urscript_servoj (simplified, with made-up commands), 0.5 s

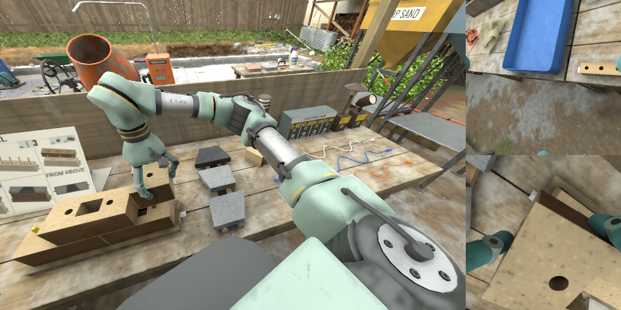R joints 92 15 -73 97 -137 135 133, 465 -16 1019, 0 0 -100, 20 98 0, 90, tips 0 -40 146, 55 23 148, -55 23 147. L joints 119 -5 79 131 83 104 118, 372 572 1167, 67 47 -57, 37 -88 -29, 142, tips 0 82 146, 71 -41 147, -71 -41 147. Torso joints 329. Base. Head -33 41. Camera 90 -37 1373, 63 -41 -66, -55 -84 1
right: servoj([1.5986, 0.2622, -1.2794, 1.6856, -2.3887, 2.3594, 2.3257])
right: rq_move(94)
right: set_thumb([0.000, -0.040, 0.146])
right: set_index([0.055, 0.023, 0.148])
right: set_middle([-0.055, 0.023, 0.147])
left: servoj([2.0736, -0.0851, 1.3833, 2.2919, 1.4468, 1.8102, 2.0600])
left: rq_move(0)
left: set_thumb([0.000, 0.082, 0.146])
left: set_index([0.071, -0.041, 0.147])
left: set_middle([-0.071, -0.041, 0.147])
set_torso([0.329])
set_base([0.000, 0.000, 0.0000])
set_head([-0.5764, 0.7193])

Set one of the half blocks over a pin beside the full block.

right: servoj([1.5776, 0.2664, -1.2557, 1.7252, -2.4033, 2.3741, 2.4060])
right: rq_move(121)
right: set_thumb([0.000, -0.029, 0.143])
right: set_index([0.007, 0.011, 0.138])
right: set_middle([-0.008, 0.010, 0.138])
left: servoj([2.0727, -0.0838, 1.3863, 2.2957, 1.4501, 1.8115, 2.0542])
left: set_thumb([0.000, 0.083, 0.146])
left: set_index([0.070, -0.041, 0.147])
set_torso([0.331])
set_base([0.000, 0.000, -0.0002])
set_head([-0.5753, 0.7194])
